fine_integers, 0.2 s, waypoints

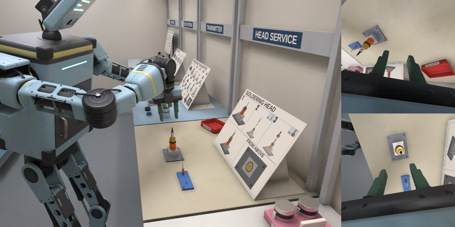R 484 44 197, 4 9 -100, 89 45 7, 51. L 421 253 171, 31 -30 -90, 29 93 -21, 41. Base. Camera 741 -915 592, -24 90 -36, 97 24 -3
48356,4402,19742,-16348,-26611,-1485,5146,42091,25325,17136,3501,27321,-3769,4141,0,0,0

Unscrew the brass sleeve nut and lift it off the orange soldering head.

48817,7622,19210,-15587,-27327,-371,5146,42063,26133,16173,4192,26743,-2927,4141,-14,-20,1
